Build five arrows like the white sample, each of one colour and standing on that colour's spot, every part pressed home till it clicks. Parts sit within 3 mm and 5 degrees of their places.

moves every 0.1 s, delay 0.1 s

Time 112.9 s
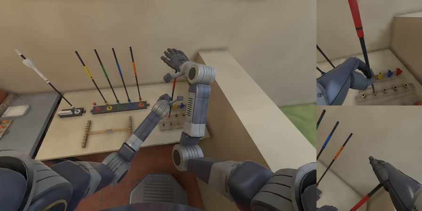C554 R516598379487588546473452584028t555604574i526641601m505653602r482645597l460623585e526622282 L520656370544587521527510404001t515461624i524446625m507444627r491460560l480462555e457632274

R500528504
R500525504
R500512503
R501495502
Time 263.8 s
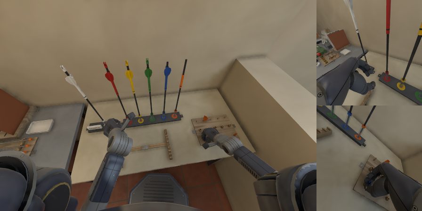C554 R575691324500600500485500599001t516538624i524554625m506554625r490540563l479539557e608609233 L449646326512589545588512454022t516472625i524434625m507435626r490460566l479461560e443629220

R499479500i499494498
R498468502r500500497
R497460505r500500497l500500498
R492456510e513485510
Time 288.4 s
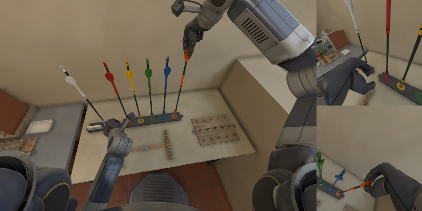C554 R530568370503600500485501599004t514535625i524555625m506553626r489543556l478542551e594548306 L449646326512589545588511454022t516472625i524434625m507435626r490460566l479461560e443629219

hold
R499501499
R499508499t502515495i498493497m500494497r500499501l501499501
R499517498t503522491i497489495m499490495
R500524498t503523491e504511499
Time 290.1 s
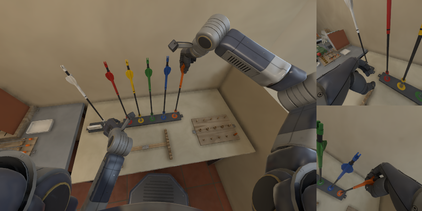C554 R530591371503600501485499599000t513539623i522558626m506548623r490543556l478542551e598561305 L449645327512588545588512454022t516472625i524434625m507435626r490460566l479461560e443629220

R501512499498500500500
hold
R502513499t507534482i498478490m499487492
R501518499t510543472i496472486m498482488
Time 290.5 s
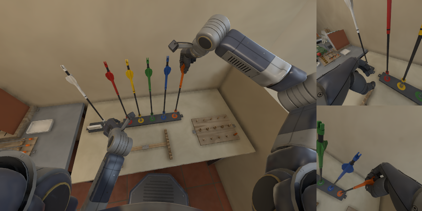C554 R530591371503600502484499599000t512539623i521558626m506548623r490543556l478542551e598561305 L449645326512588545588512454022t516472625i524434625m507435626r490460566l479461560e443629220

R501523499t510545470i496471485m498481487
R502524498
hold
Ri492472486
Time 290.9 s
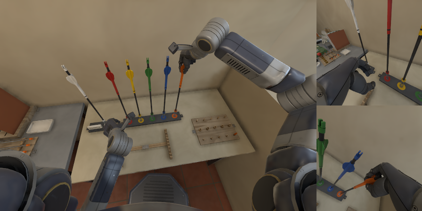C554 R530592371503600503484498599000t513542622i526557626m506549623r490543556l478542551e598563306 L449645327512588545588512454022t516472625i524434625m507435626r490460566l479461560e443630221

hold
R501517500t507533481i493479490m499484490
R501499501t502512495i497493497m500494497e498492502
R502482502t500499500i500501500m500501500
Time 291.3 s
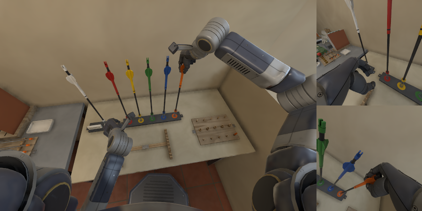C554 R530592371503600502484499599000t513543621i526557626m505549623r490543556l478542551e598563306 L449645327512588545588512454022t516472625i524434625m507435626r490460566l479461560e443629221

R501480502t499498500i500501500m500501500
R499488498t499497499i500501499m500503499
R499492497t499497499i500503499m500504499
R499493498t500489501i500508498m500515500r500498503l500498504
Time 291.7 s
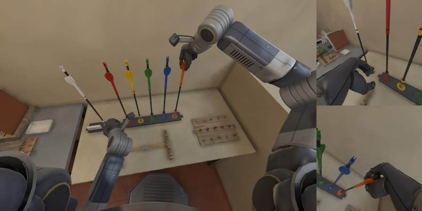C554 R530587370503600499485501599002t513539622i527561626m506552623r490543556l478542551e597559304 L449645326512589545588511454022t516472625i524434625m507435626r490460566l479461560e443629219

Rt501487503i497508499m500517502r500499503l500499503
R499498500t502492502i497506499m500517502r500498507l501498506
R500490500i497501500m500505501r500500504l500500503
R500479499i499498501m500498501r500499503l500500503
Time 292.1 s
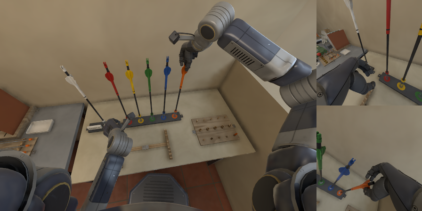C554 R530585370503600500485501599027t514528624i524569625m506570625r490541561l478540556e597558305 L449646326512589545588511454022t516472625i524434625m507435626r490460566l479461560e443629219

R499467498t500500501r500500502l500500502
R500461497r500500502e493476502
R504467493r500500502
R511477487r500500502l501500501
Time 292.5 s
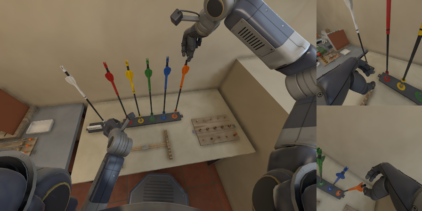C554 R531570369503600500485501599024t515528625i524567626m506566626r490541564l478540558e595549305 L449646326512589545588511454022t516472625i524434625m507435626r490460566l479461560e443629219

R521488478
R530498470r500499501
R536506467r500499501l500499501e533512471
R540511467e534516466
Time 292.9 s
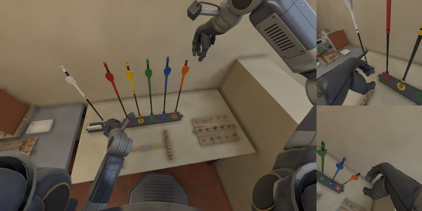C554 R543568358503600500485500599024t515528625i524567626m506566626r490540566l479540559e606551296 L449646326512589545588511454022t516472625i524434625m507435626r490460566l479461560e443629219

R541518472e532522463
R541524479
R540530487
R539535493
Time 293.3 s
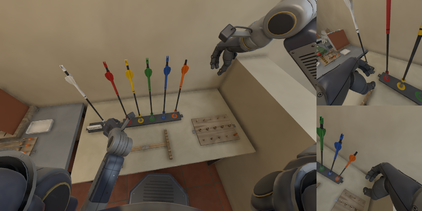C554 R558576349503600500485500599024t515528625i524567626m506566626r490540566l478539560e616559284 L449645326512589545588512454022t516472625i524434625m507435626r490460566l479461560e443629219

R536539497500500501500e511533467
R534540500e507531469
R534540502e503530472
R534540503e500529475
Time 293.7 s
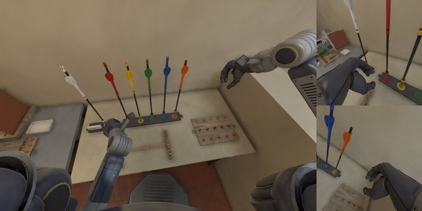C554 R575594349502600500485501599024t515528625i524567626m506566626r490540566l478539560e621574269 L449646326512589545588512454022t516472625i524434625m507435626r490460566l479461560e443629219

R534540503500500500500e498527476
R534541503e497525477
R534540503
R534540502
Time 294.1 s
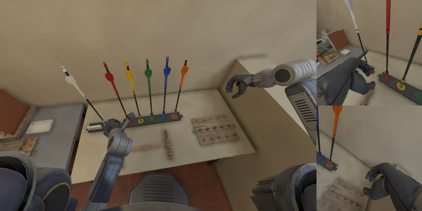C554 R590612350501600499484501599024t515528625i524567626m506566626r490540566l478539560e621586258 L449646326512589545588512454022t516472625i524434625m507435626r490460566l479461560e443629219

R533540500
R532541498500500500500
R531542495e493516485
R529542491e492515484
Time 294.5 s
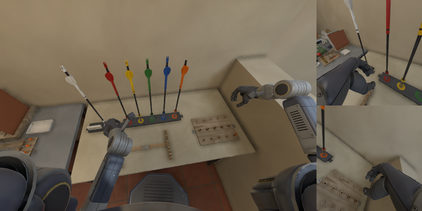C554 R607633350501600499484501599024t515528625i524567626m506566626r490540566l478539560e616597250 L449646326512589545588512454022t516472625i524434625m507435626r490460566l479461560e443629219

R528541486e490517483
R527542482501501501500e489518483
R524542479e488517482
R522541476500500500500
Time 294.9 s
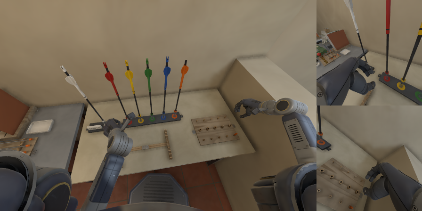C554 R618650344500600500485500599024t515528625i524567626m506566626r490540566l478539560e613603244 L448646326512589545588512454022t516472625i524434625m507435626r490460566l479461560e443629219

R521541475
R519541477
R514540482
R509538488e491510500
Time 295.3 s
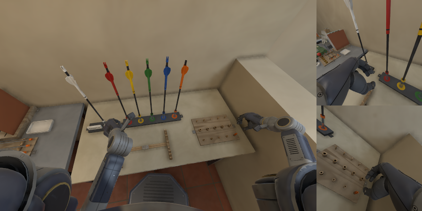C554 R627668335500600499485500599024t515528625i524567626m506566626r490540566l478539560e607610238 L448646326512589545588512454022t516472625i524434625m507435626r490460566l479461560e443629219

R504530494e495506503
R501520498
R499510499
hold
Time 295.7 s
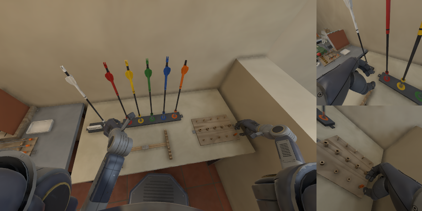C554 R629681332500600499485501599024t515528625i524567626m506566626r490540566l478539560e604614239 L449646326512589545588512454022t516472625i524434625m507435626r490460566l479461560e443629219

hold
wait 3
R499498500
hold
hold
